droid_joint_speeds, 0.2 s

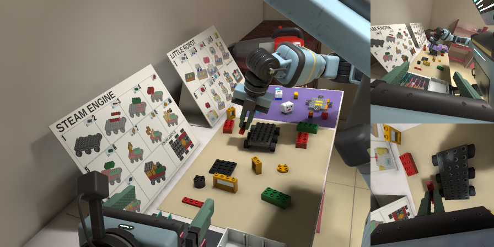R joints 101 53 -61 114 -112 96 -45, 536 -272 71, 27 -1 -96, -95 -16 -26, 8. L joints 41 66 21 116 138 -75 132, 415 306 266, 18 -96 -23, -98 -19 0, 110. Torso joints 297. Base. Camera 182 586 577, 49 -73 -47, -85 -51 -10

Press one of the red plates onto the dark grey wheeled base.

[0.11, 0.17, 0.08, -0.45, 0.67, 0.42, -0.50, 1.00, 0.00, 0.00, 0.00, 0.00, 0.00, 0.00, 0.00, 0.00, 0.000, 0.000, 0.000, 0.00]
